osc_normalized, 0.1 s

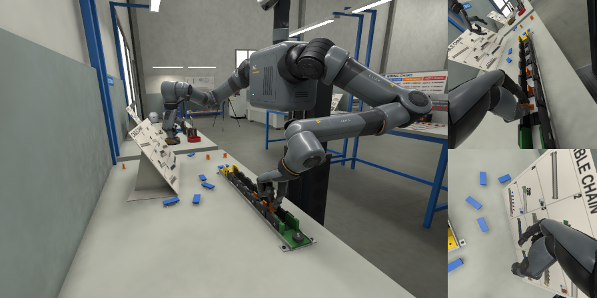R 453 -206 189, -47 -30 -83, 71 43 -56, 25, tips 17 17 123, 26 75 125, 6 44 75, -13 41 66. L 250 303 59, 5 0 -100, -34 94 -1, 0, tips 16 -36 123, 24 -51 125, 6 -45 66, -13 -42 58. Base. Camera 578 838 410, -30 -91 -27, -95 32 -3

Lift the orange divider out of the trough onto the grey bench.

[0.000, 0.000, 0.000, 0.000, 0.000, 0.000, 0.47, 0.000, 0.000, 0.000, 0.000, 0.000, 0.000, 0.000, 0.000, 0.000, 0.000, 0.000, 0.000, 0.000, 0.002, 0.052, 0.000, 0.000, 0.000, 1.00, 0.000, 0.000, 0.000, 0.000, 0.000, 0.000, 0.000, 0.000, 0.000, 0.000, 0.000, 0.000, 0.000, 0.000, 0.000]
